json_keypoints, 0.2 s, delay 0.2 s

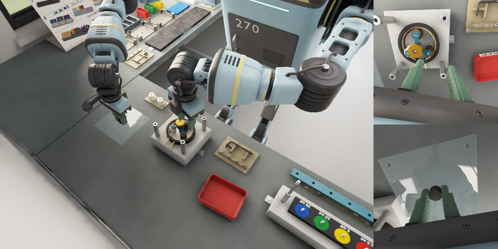R 595 -263 94, 0 0 -100, -2 -100 0, 21. L 509 -27 169, 0 0 -100, 27 96 0, 42. Base. Camera 872 272 781, -46 -38 -80, -60 80 -3
{"right": {"points": [594.6, -262.1, 214.3, 595.2, -242.1, 94.2, 594.4, -283.0, 94.4]}, "left": {"points": [508.5, -27.1, 288.5, 516.8, 2.2, 168.4, 500.4, -57.1, 168.6]}, "base": [0.0, 0.0, 0.000]}

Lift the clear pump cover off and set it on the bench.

{"right": {"points": [598.5, -270.5, 159.8, 599.2, -261.0, 39.7, 598.8, -281.0, 39.8]}, "left": {"points": [492.5, -68.9, 268.4, 514.9, -48.2, 148.3, 469.8, -90.1, 148.5]}, "base": [0.1, 0.1, 0.000]}
